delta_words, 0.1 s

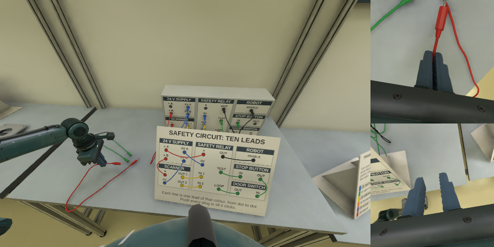R 441 224 186, 4 91 42, 100 -1 -7, 22. L -360 512 339, 6 100 2, 18 1 -98, 3. Base. Head 5 40. Camera 585, 0 64 77, 100 0 0

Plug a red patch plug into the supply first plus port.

R right 0 L left 24 down 22 near 4 cw 4 close 3 B500500500
